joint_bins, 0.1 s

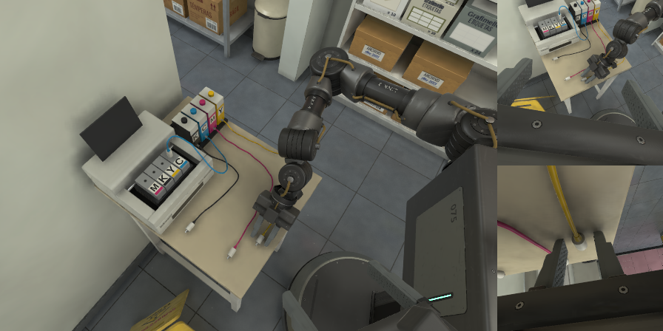R joints 75 34 -95 121 -42 -23 90, 452 -31 16, 21 62 -76, -95 31 0, 34. L joints 138 50 -59 137 -72 28 -31, 348 149 489, 53 -59 -61, -81 -57 -14, 110. Torso joints 658. Camera 446 241 902, 10 -47 -88, -96 -27 4

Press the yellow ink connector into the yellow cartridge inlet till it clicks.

128 128 128 128 128 128 128 0 128 128 128 128 128 128 128 255 128
